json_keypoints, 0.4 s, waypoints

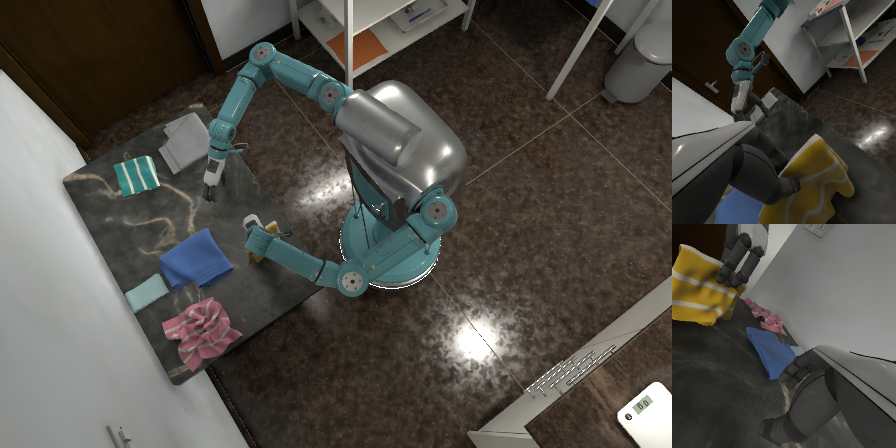R 547 -335 849, 16 8 -98, 85 49 18, 55, tips 15 12 124, 21 82 126, 4 82 125. L 522 -103 881, 0 1 -100, 6 100 1, 0, tips 15 -33 124, 21 -49 125, 4 -48 125. Base. Camera 620 533 2409, -19 -31 -93, -81 59 -3
{"right": {"points": [527.5, -344.6, 966.9, 514.7, -353.2, 842.1, 578.9, -316.0, 855.7], "thumb": [14.6, 11.6, 124.5], "index": [21.2, 81.9, 125.6], "middle": [4.1, 82.0, 125.3]}, "left": {"points": [522.3, -103.8, 1001.3, 522.5, -92.8, 881.4, 521.4, -113.1, 881.2], "thumb": [15.4, -33.3, 124.3], "index": [21.1, -49.4, 125.1], "middle": [3.7, -47.9, 125.1]}, "base": [0.0, 0.0, 0.000]}

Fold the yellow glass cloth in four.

{"right": {"points": [527.5, -344.6, 966.9, 514.8, -353.1, 842.1, 578.8, -316.0, 855.7], "thumb": [14.8, 11.5, 124.4], "index": [21.1, 82.1, 125.6], "middle": [4.1, 82.5, 125.6]}, "left": {"points": [525.5, -111.3, 1015.2, 525.6, -104.4, 894.9, 524.7, -124.3, 895.5], "thumb": [16.2, -44.8, 120.9], "index": [20.4, -43.3, 122.6], "middle": [4.2, -44.3, 123.3]}, "base": [0.2, 0.3, 0.000]}
